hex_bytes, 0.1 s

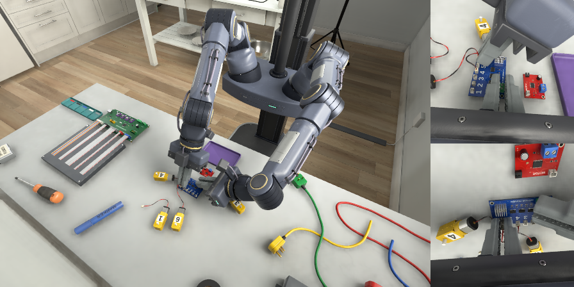R -103 589 372, -24 89 -38, 85 0 -53, 5. L -45 588 369, -72 53 44, 52 0 85, 6. Camera 610, 0 74 67, 100 1 0

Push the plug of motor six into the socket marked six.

810801811800800800FB4800800800800800800F5F
